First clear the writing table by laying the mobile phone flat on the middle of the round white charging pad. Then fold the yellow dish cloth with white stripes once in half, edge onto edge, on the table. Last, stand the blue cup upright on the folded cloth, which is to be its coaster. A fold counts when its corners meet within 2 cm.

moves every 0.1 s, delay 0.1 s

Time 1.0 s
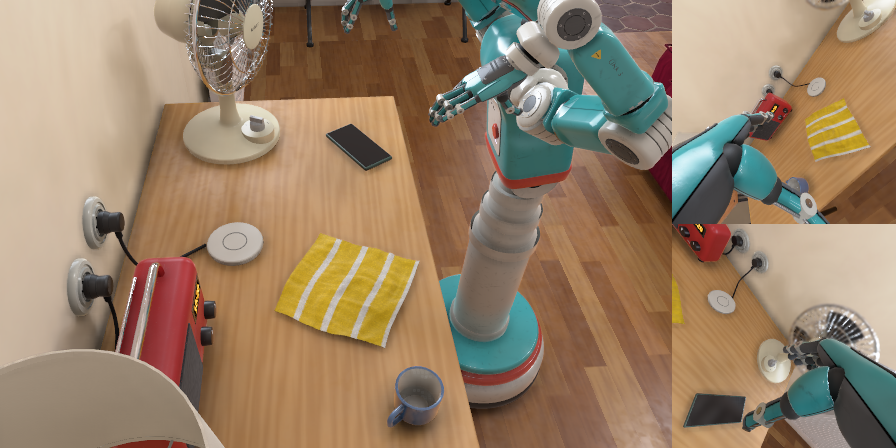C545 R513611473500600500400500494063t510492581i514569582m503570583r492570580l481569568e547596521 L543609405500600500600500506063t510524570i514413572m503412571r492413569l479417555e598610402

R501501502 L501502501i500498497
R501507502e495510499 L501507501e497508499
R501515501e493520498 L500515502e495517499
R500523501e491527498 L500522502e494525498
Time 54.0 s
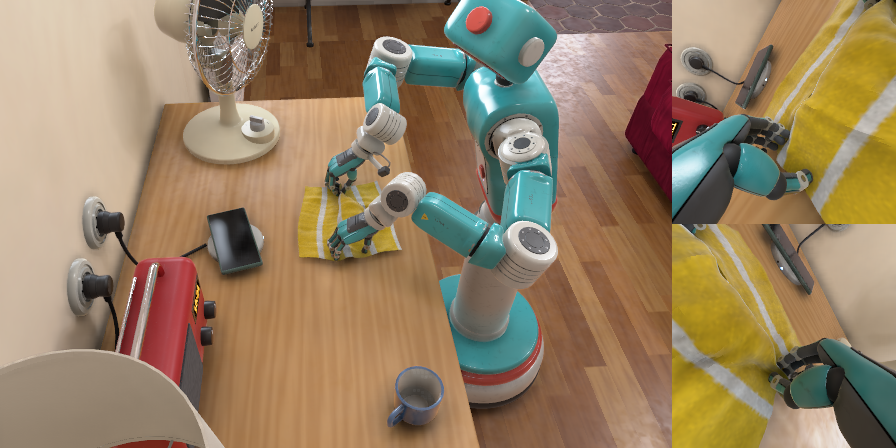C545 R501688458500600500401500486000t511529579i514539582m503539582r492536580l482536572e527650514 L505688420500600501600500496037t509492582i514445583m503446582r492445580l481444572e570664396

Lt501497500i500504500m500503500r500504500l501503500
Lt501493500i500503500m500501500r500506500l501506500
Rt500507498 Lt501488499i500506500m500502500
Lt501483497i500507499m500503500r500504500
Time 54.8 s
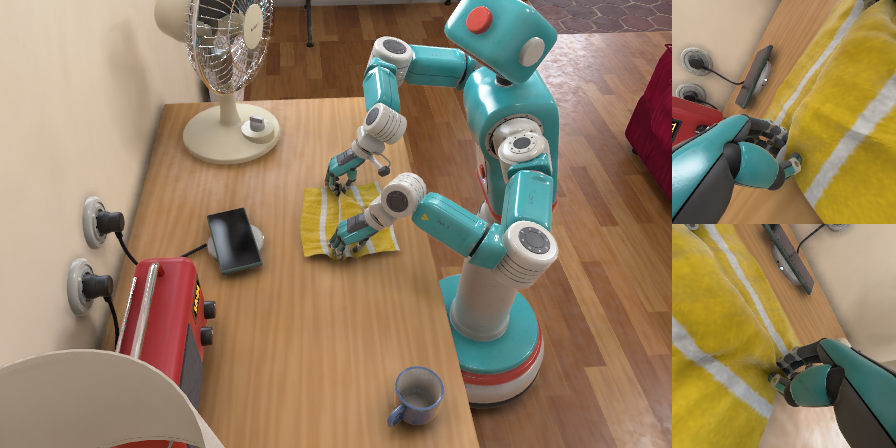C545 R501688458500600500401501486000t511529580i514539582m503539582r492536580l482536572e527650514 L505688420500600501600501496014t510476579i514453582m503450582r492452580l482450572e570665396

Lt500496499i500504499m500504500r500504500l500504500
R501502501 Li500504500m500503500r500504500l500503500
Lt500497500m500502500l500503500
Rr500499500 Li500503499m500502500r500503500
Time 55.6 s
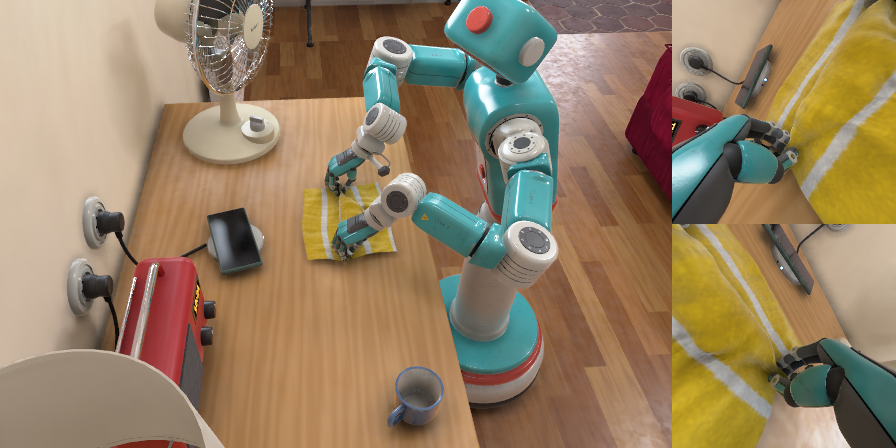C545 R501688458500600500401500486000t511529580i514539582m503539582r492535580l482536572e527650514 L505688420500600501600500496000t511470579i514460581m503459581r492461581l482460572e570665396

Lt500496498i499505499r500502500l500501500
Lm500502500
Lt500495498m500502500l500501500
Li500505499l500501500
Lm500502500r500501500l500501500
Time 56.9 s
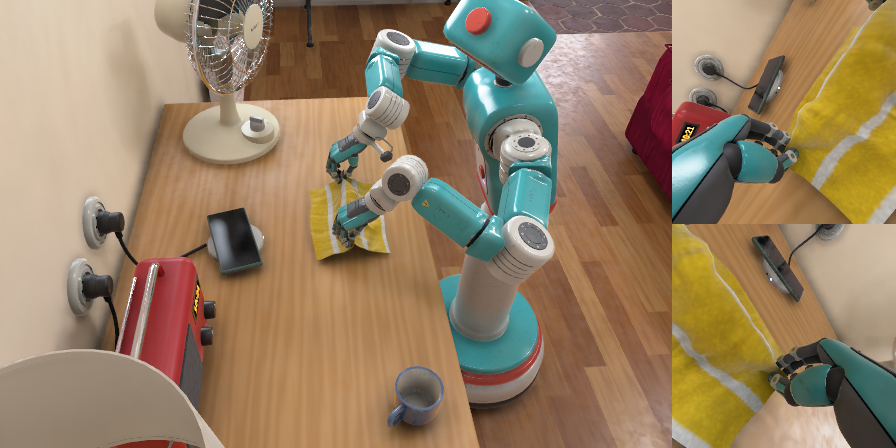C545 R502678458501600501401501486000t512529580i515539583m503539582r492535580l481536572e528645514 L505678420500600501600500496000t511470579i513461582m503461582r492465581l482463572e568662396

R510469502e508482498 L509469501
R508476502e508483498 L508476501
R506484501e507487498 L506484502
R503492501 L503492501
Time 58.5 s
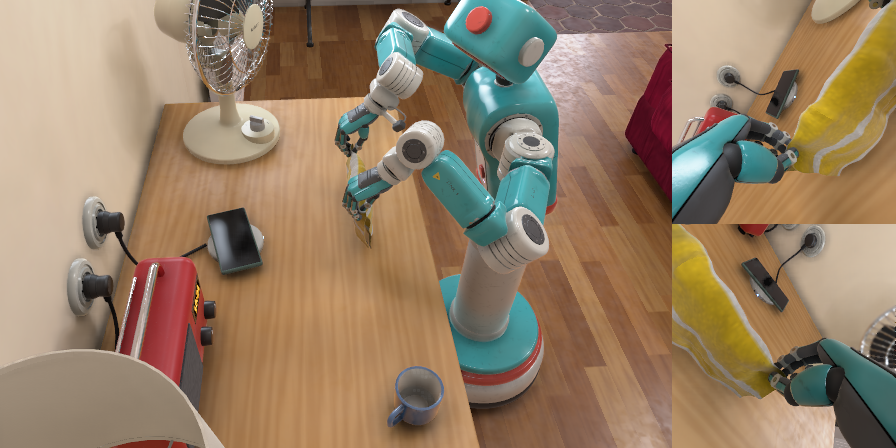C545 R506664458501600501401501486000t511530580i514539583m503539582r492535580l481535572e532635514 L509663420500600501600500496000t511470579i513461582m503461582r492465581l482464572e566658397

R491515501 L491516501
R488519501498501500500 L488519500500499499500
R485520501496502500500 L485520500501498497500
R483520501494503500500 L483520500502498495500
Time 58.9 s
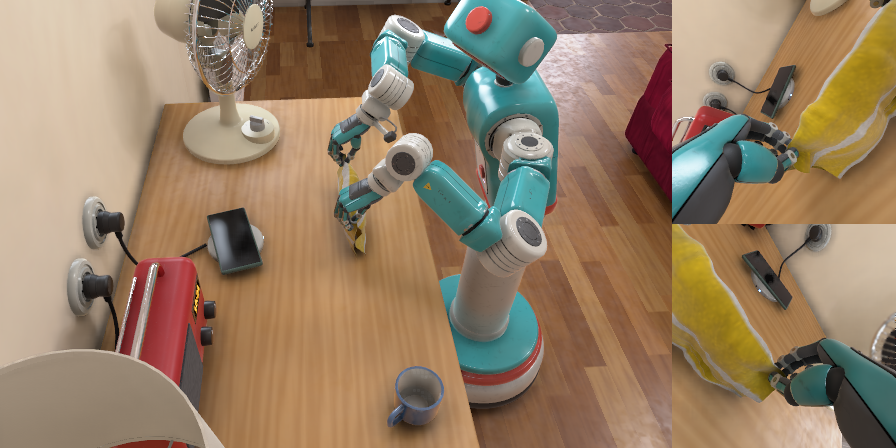C545 R502670458501600500401501486000t511530580i514539583m503539582r492535580l481535572e530639514 L505670419500600501600500497000t511470579i513461582m503461582r492465581l482464572e565660397

R482519501493503500500 L481518500502497494500
R481517501492503500500 L480516500502497493500
R480515501492503500500 L479515500502497493500
R479514501493503500500 L478514500502497495500
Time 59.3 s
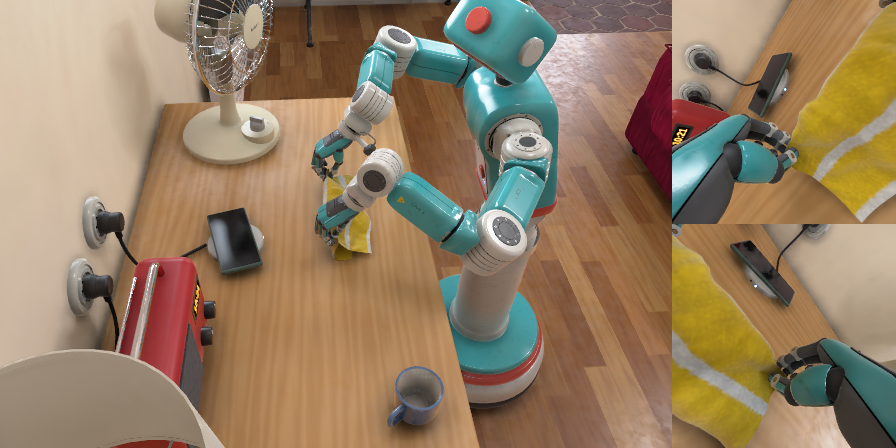C545 R495678458501600492401500490000t511530580i514539583m503539582r492535580l481535572e528645515 L498677419507600504600493500000t511470579i513461582m503461582r492465581l482464572e558662401

R478513501495502500500 L478513500502497496500
R479511501496502500500 L479511500501498497500
R482509501497501500500 L482509500501499498500
R487506501497501500500 L487506501501499499500
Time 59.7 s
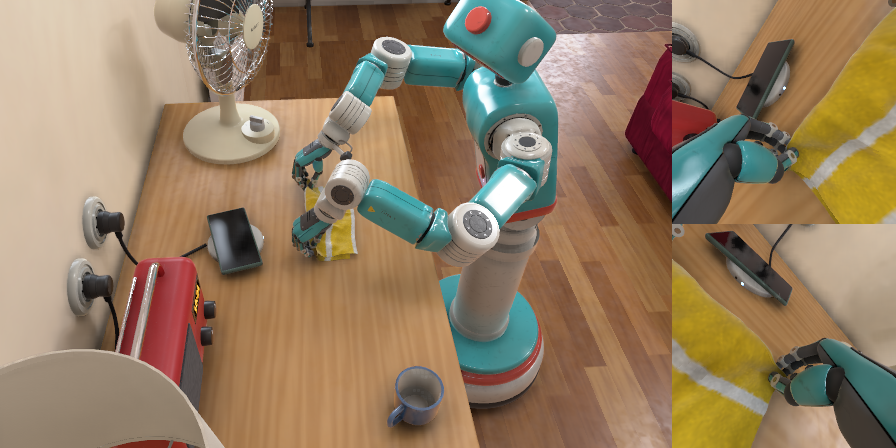C545 R486683457501599483400500493000t511530580i514539583m503539582r492535580l481535572e527651514 L488683419515599507599484504000t511470579i513461582m503461582r492465581l482464572e549663406

R492504501 L492504501500499499500
R496501501t500504498i499494498m500498499r499501500l500502500 L495501500t500497499i500504499m500501500r500499500l500498500
R499499501t499494501i500501500m500503500r499507500l499506500 L498499500t499507502i500497500m500496501r500493500l500493500
R500498501t499487502i500506500m500506501r500508500l500511500 L499498501t499513503i500494501m500493501r500490500l500491500
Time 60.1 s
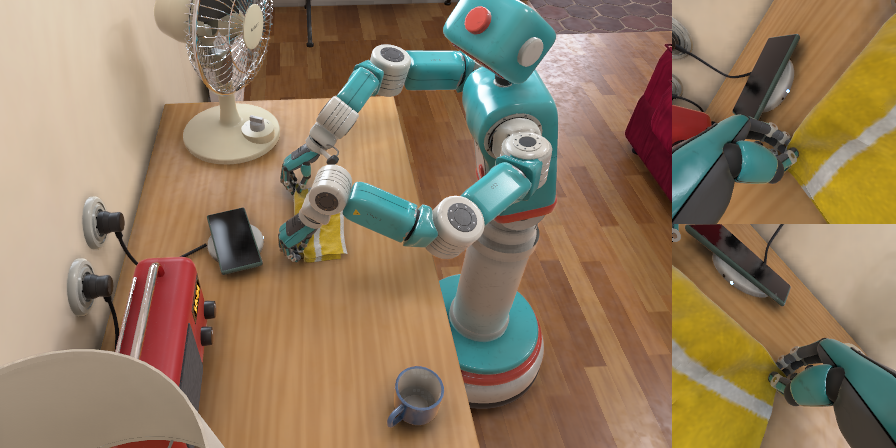C545 R480686457501598480400500495000t511529580i514539583m503539582r492535580l481535572e527653512 L483686418517598508598482505000t511470579i513461582m503461582r492465581l482464572e545663410

R500498501t499487502m500506501r500509500 Lt499514503i500493501
R499498502t499485501i500511500m500509500r500511500l501510500 L499498502t500514501i500490500m500491500r500491500l500490500
Rt500491500i500507500m500507500r500509500l501508500 L499498501t500509500m500494500r500493500
R501499502
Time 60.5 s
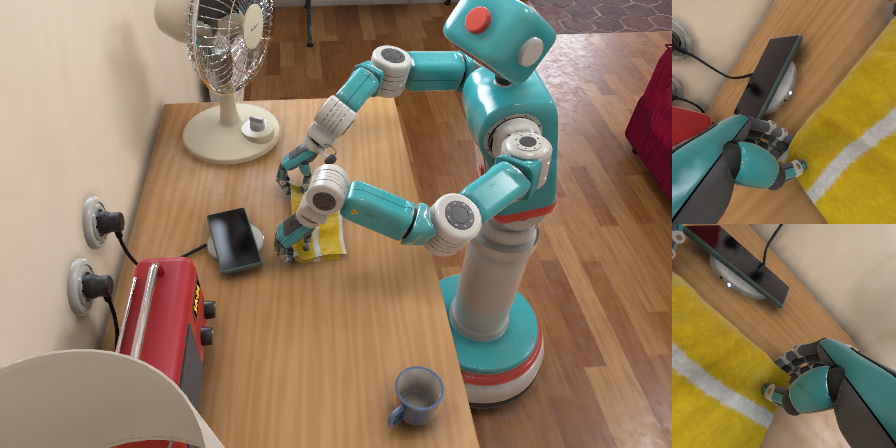C545 R479686457501598480400500495020t510516582i514546583m503546583r492545580l481547572e527653511 L481686418517598508598482505020t510484582i514454583m503453583r492454581l482453572e544663411

hold
R502499501
hold
hold
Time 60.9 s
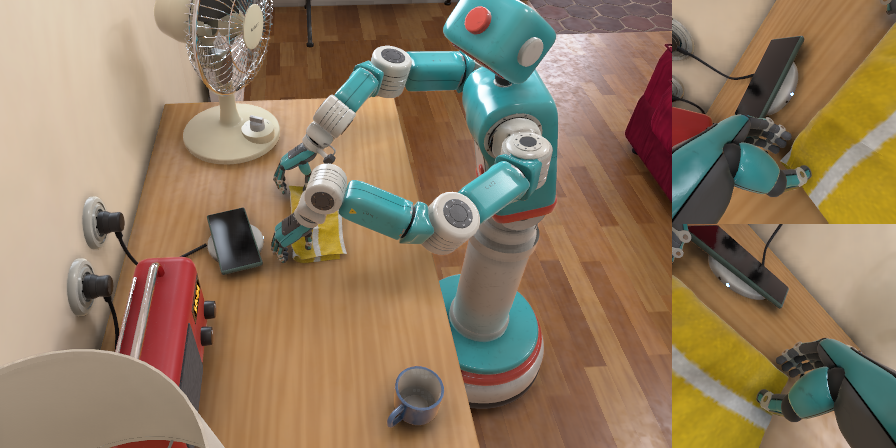C545 R478685457501598480400500495030t510511582i514551583m503551583r492551580l482553572e527653511 L481685418517598508598482505030t510489582i514449582m503449583r492449581l482448572e544663411

hold
hold
R503500502 L503499502
hold
hold
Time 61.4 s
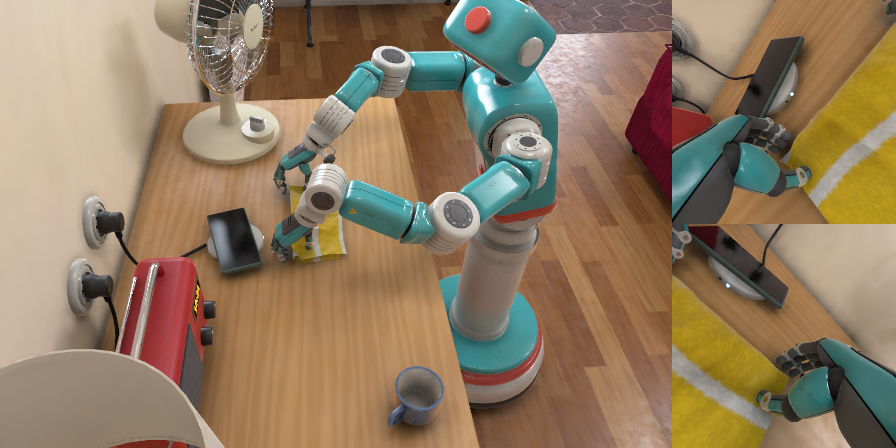C545 R478685457501598480400500495030t510511582i514551583m503551583r492551580l482553572e527653511 L481685418517598508598482505030t510489582i514449582m503449583r492449581l482448572e544663411

L502499501
hold
hold
R502492502 L502491501
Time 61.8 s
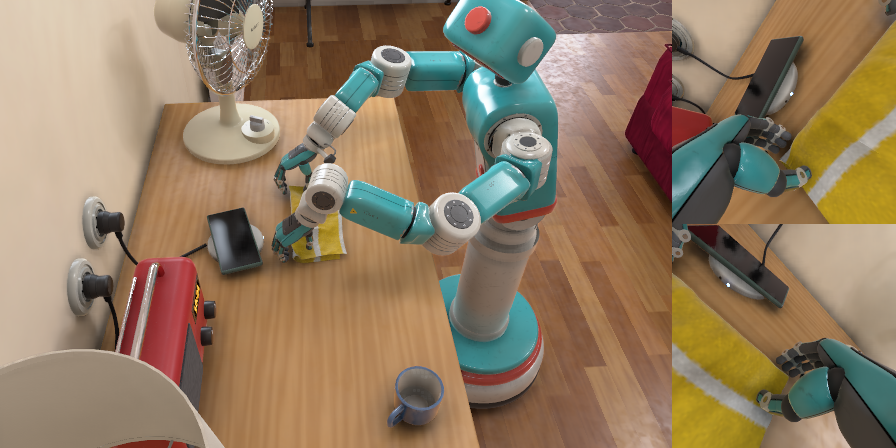C545 R479686457501598480400500495030t510511582i514551583m503551583r492551580l482553572e527653511 L481685418517598508598482505030t510489582i514449582m503449583r492449581l482448572e544663411

R503483503t500499500i500502500m500501500r500502500l500501500 L502482500500499500500t500501500i500499500m500498500r500498500l500498500
R508475509 L506477493499496501500
R515473518502498500500t500495500i500505500m500505500r500505500l500503500 L512477485498492501500t500504500i500496500m500496500r500496500l500496500
R524479529504497501500m500504500l500503500 L518483476498486502500
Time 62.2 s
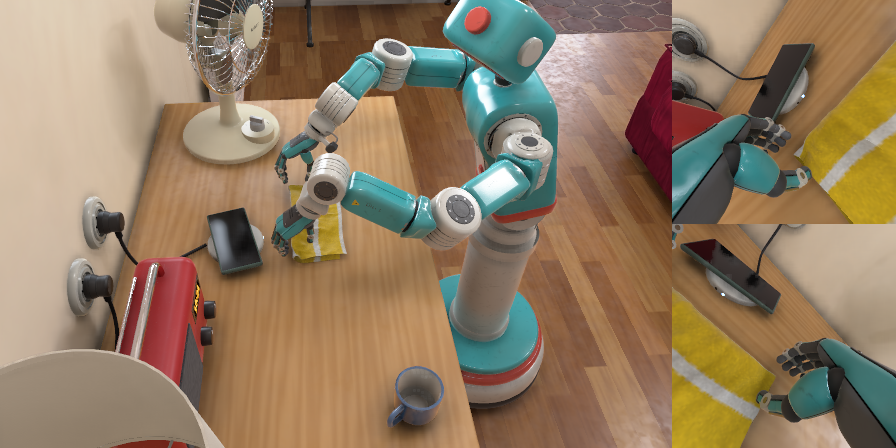C545 R480678459501598480400500495032t510510582i514552583m503552583r492553580l482553572e527650512 L482678416516598508598483509032t510490582i514448582m503448583r492448581l481446572e544660411

R530488538504496501500t500495500i500505500m500505500r500505500l500504500 L521490469497482502500t500506500i500495500m500495500r500495500l500496500
R533493543505496501500t500495500i500504500m500504500r500504500l500505499 L522494466496481502500t500504500l500497500
R534495544505496500500t500495500i500504500m500505500r500504500l500505499 L522495465496481502500t500505500i500496500m500495500r500495500l500496499
R534495543505496500500t500495500i500505500m500505500r500505500l500505498 L523495465496481502500i500496500l501497499
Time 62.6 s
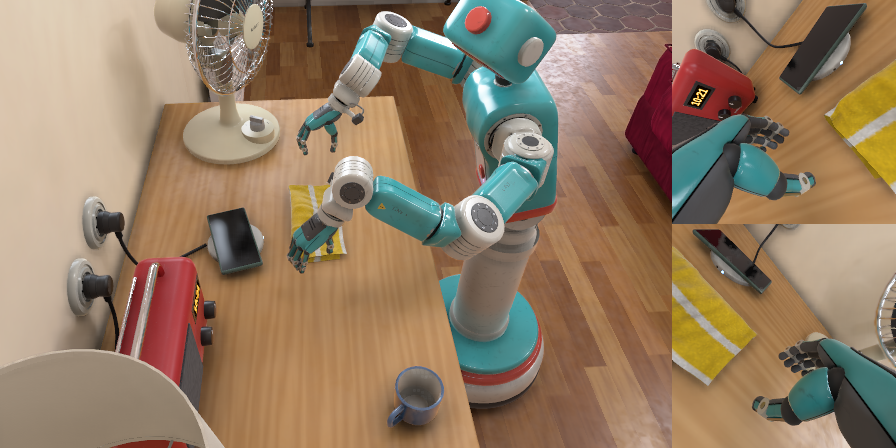C545 R492673475500599487401499489044t510504582i514558583m502558583r492559580l482559572e528644530 L490674403512599507593486534043t510495582i514443582m503443583r492443581l481441572e551659405

R534495543505495500500t500496500i500504500m500504500 L522495465497481502500t500505500i500495500m500495500r500495500l500496498
R534494543505495500500t500494500i500506500m500506500r500505500l500504498 L522494466497481502500t500504500
R533495542505496500500r500504500 L522494466496481502500t500505500i500495500m500495500r500495500l500496498
R531495540505496500500t500495500i500505500m500506500r500506500l499505497 L522494465496481502500t500504500m500496500l500495498
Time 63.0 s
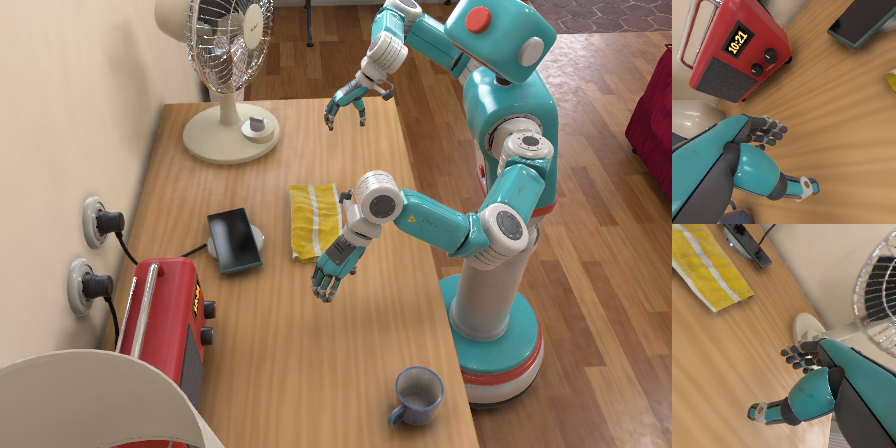C545 R506671493500600493402499483057t510498582i514564583m502564583r492564580l482563571e534642549 L499672388507600505581491558053t510501582i514438582m502438583r492437581l482439571e559659400

R529495537505496500500t500496500i500504500m500505500r500505500l499505497 L522495465496481502500t500504500i500496500m500495500r500495500l500494497
R523496529504497500500 L522495466496481502500t500504500i500497500m500496500
R516497520502498500500 L522495466496481502500t500504499i500496499m500495499r500494499l500495497
R508499511501499500500t500499500 L522495465496481502500t500504499i500496499r500496499l500496498
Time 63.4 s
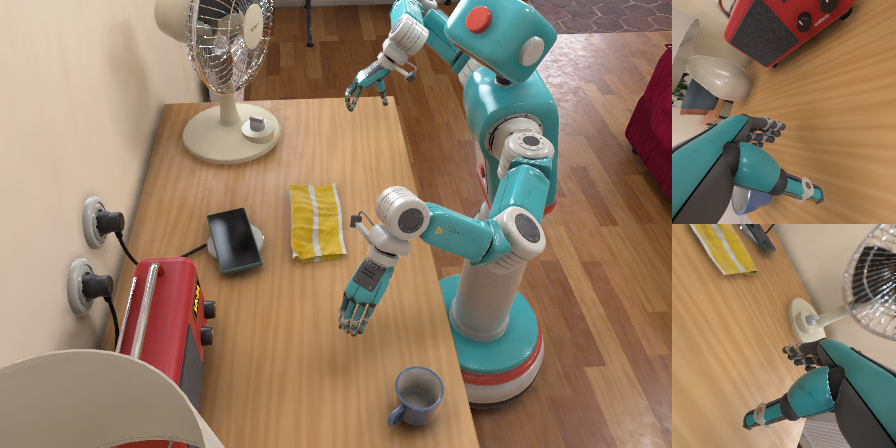C545 R516670506500600500402500478063t510493582i514568583m502570583r492570580l482566569e544644562 L508670373503600501562497579063t510506582i514432582m502432583r492432581l482434569e564659398

L522494465496481502500m500495499r500495498l499495497
R501499501 L522494466496481502500t500504498i500496498m500496498
L521494466496481502500t500505497i500495497m500495497r500495497l499494496
L521495467496482502500t500505497i500496497
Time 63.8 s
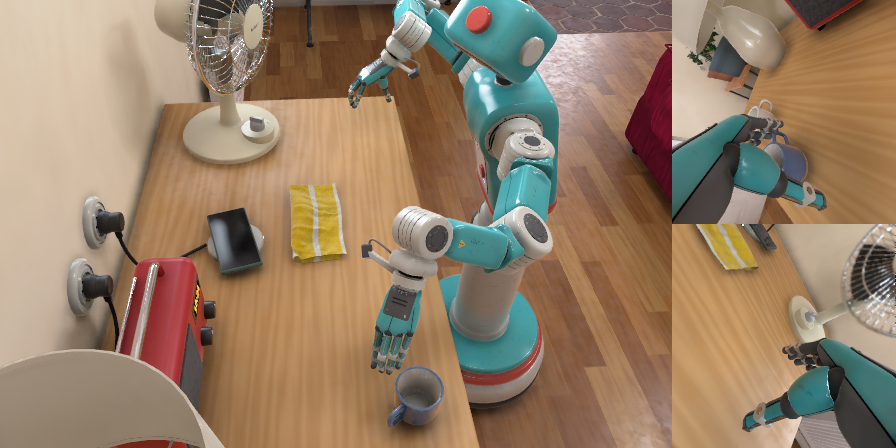C545 R517669508500600500403500477063t510492581i514568583m502570583r492570580l482567569e546644564 L517668357501600497538503593063t510510580i514428581m502427581r492426579l482430567e567658397

L520495469497483502500i500495497m500496498r500496497
L517496475497485502500t500503499i500496497l500497498
L512496482498489501500t500502499i500496497
L507497491498494501500i500497497
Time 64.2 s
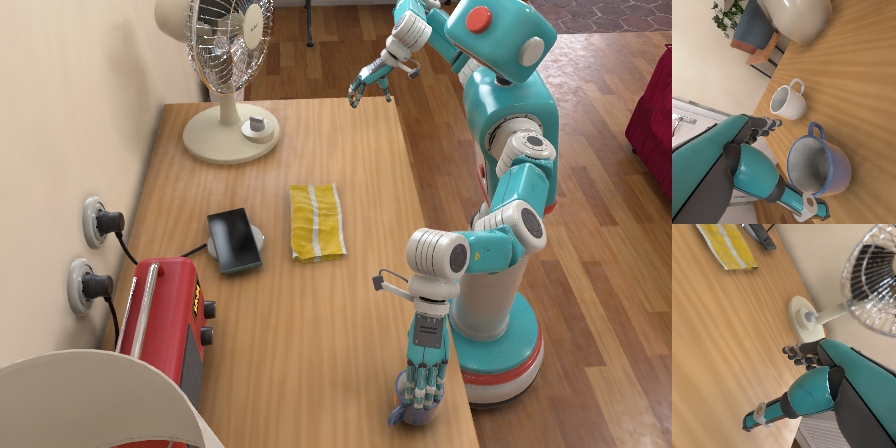C545 R517669508500600500403500477063t510492581i514568583m502570583r492570580l482567569e546644564 L524667345499600493515507599063t510515578i514426580m502422579r492422576l481425563e564655398

Li500497497
Li500497498
hold
hold
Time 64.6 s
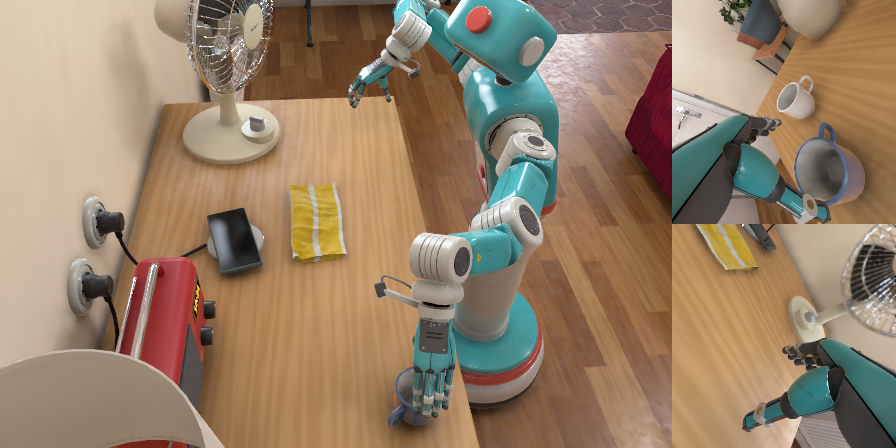C545 R517669508500600500403500477063t510492581i514568583m502570583r492570580l482567569e546644564 L525666343499600492512509599063t510515577i513425580m502422579r492422575l481424563e563654399

hold
hold
R501500500
R500500500
L501500502
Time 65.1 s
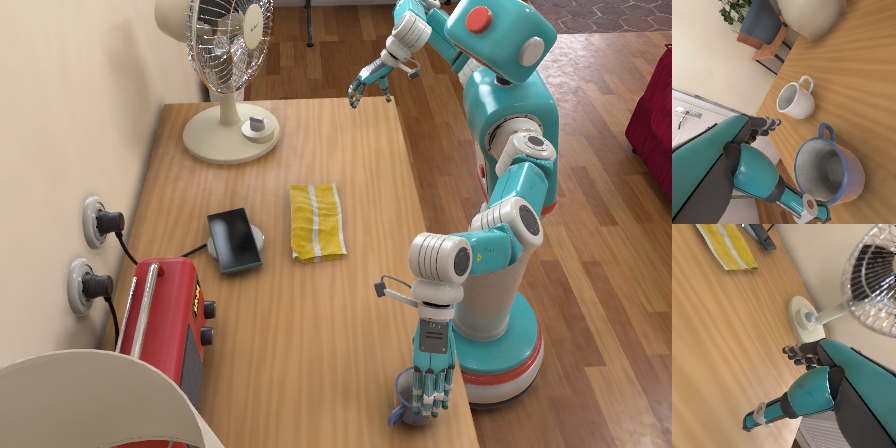C545 R517669508500600500403500477063t510492581i514568583m502570583r492570580l482567569e546644564 L525666343499600492512509599063t510515577i513424579m502422579r492422575l481424563e563654399

hold
Li500498498
Li500499498
L502503502i501499498
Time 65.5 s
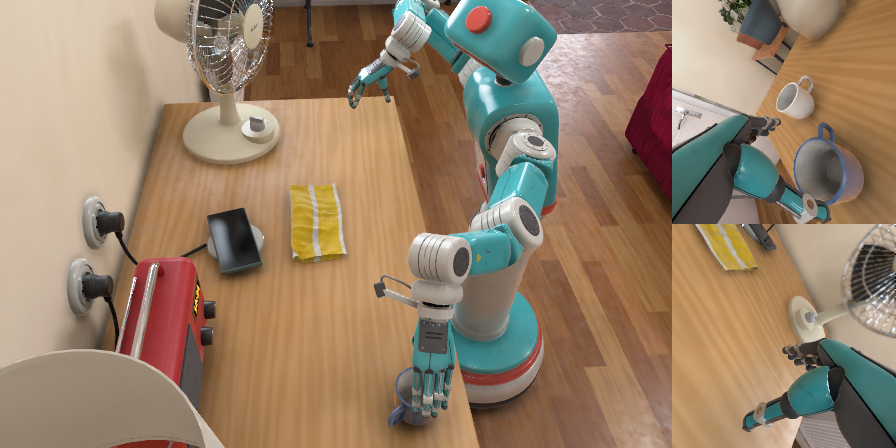C545 R517669508500600500403500477063t510492581i514568583m502570583r492570580l482567569e545644564 L524667343499600492512509599063t510515577i513424579m502422579r492422575l481424563e563654399

L502510503i501498498
L502519504
L502526505i500498498
L502526504i500498498
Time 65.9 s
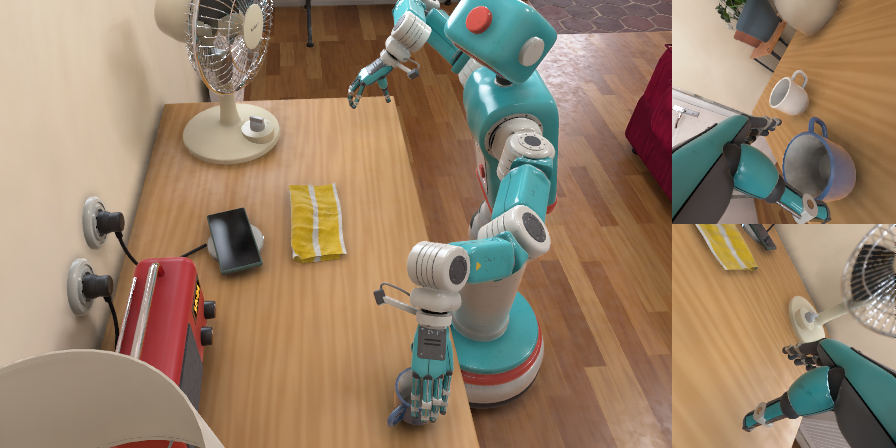C545 R517669508500600500403500477063t510492581i514568583m502570583r492570580l482567569e545644564 L525671344499600491512509599063t510515577i514425580m502422578r492422575l481424563e566657397

L502522503i500498498
L502515502i500498498
Li500497498
L501502501i500497497
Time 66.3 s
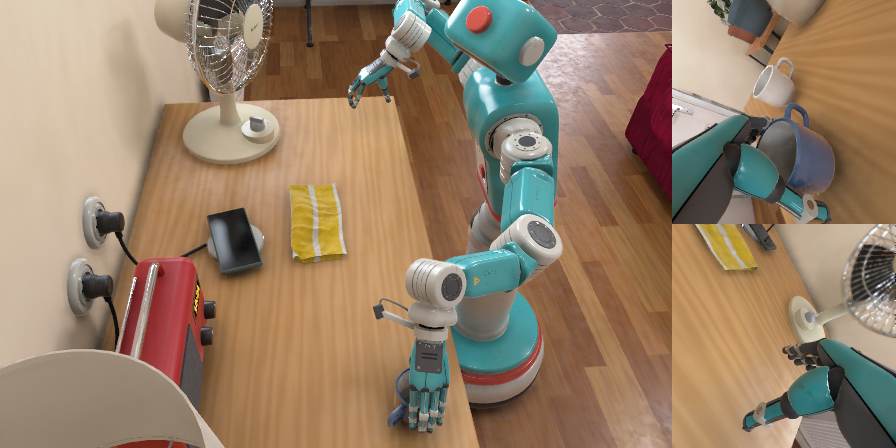C545 R517669508500600500403500477063t510492581i514568583m502570583r492570580l482567569e545644564 L525680345499600491512509599063t510516577i514424579m502422578r492422575l481424563e571661396

Li500497497
Li500507503m500513504r500511505l501515509
hold
Lm500512503r500511504
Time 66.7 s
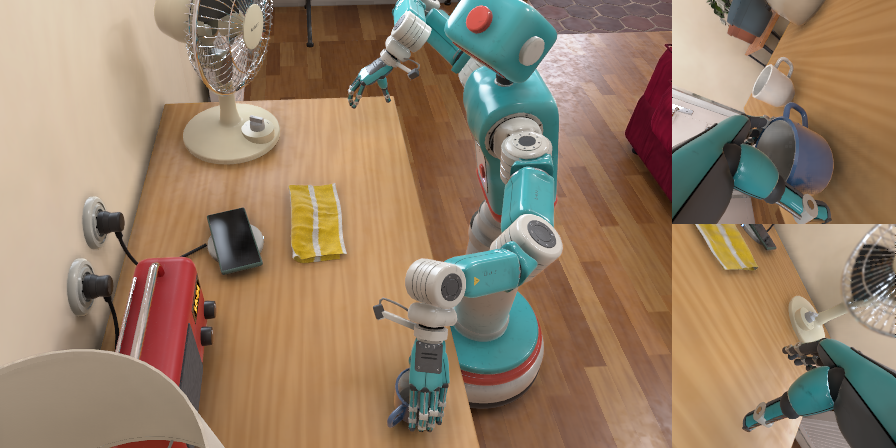C545 R517669508500600500403500477063t510492581i514568583m502570583r492570580l482567569e545644564 L525681345499600491512509599063t510516577i514424579m502428581r492427578l481431568e571661396

Lm500510501r500511501l500510503
Lm500513500r500512500l500505501
Li499505502m500509500r500508500l500504500
Lt500490504i499510504m501500500r500499500l500495499
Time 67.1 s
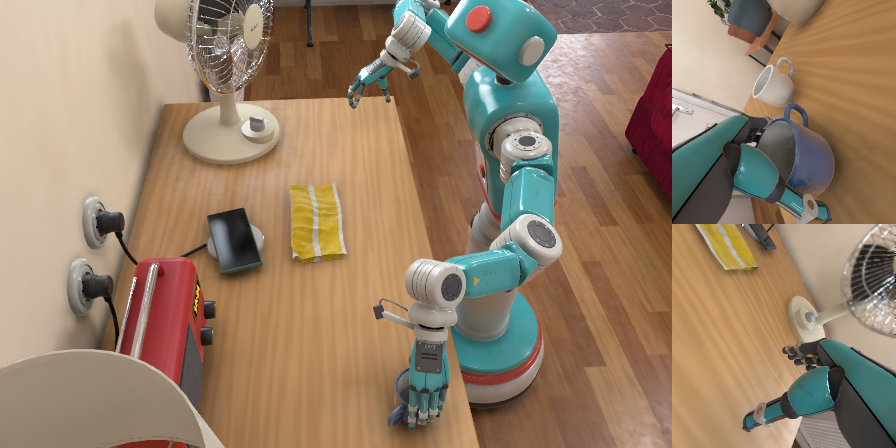C545 R517669508500600500403500477063t510492581i514568583m502570583r492570580l482567569e545644564 L525680345499600491512509599063t510516577i515426580m502439583r492441580l482444572e571661396

hold
L501498501r500499500
L501494501t500496501m500504500r500501500
L501487500
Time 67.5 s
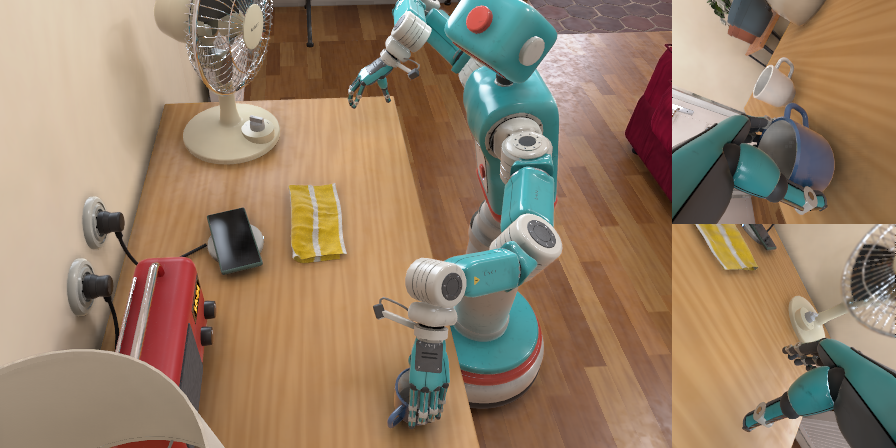C545 R517669508500600500403500477063t510492581i514568583m502570583r492570580l482567569e545644564 L525680345499600491512509599063t510510580i515427581m503437583r492439580l482439571e571661396

L502479501500500500500t499497501i499510503m500505500
L502478502t499493501i500508502m500508499r500502500l500502501
L501482502t499490502i500507501m500508499
L501488502t499488502i500507501m500509499r500502500l500502501
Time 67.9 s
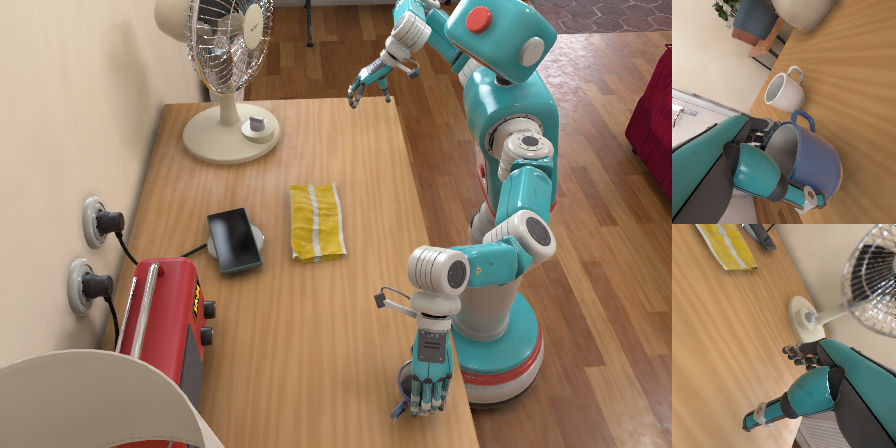C545 R517669508500600500403500477063t510492581i514568583m502570583r492570580l482567569e545644564 L525673345499600492512508599061t510508580i514434583m502439583r492440580l482440572e568659396

Lt499488502i499508501m501510499r500503500
L501497502t498487502m501511499
Lt498486501i499508501r500504500
Lt498484501m501512498
